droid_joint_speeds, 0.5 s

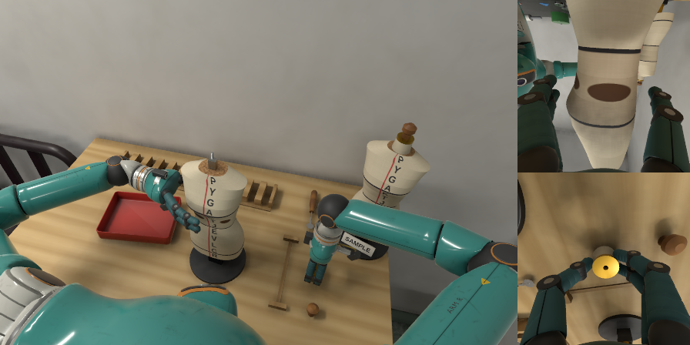R joints 94 60 -88 113 89 -72 -105, 419 -153 35, 0 1 -100, -100 4 0, 27, tips 0 -23 145, 12 21 146, -12 22 147. L joints 37 73 -29 116 -16 48 1, 380 112 242, -4 -100 1, 100 -4 1, 126, tips 0 75 145, 12 -74 147, -12 -74 147. Torso joints 468. Base. Camera -83 -126 834, 69 19 -70, 31 -95 5

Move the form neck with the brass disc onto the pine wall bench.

[0.02, 0.00, -0.03, 0.00, 0.00, 0.02, 0.00, 0.90, 0.000, 0.000, 0.000, 0.000, 0.000, 0.000, 0.000, 0.000, 0.000, 0.00, 0.00, 0.00, 0.00, 0.00, 0.00, 0.00, 0.00, 0.000, 0.000, 0.000, 0.000, 0.000, 0.000, 0.000, 0.000, 0.000, -0.001, 0.000, 0.000, 0.000]
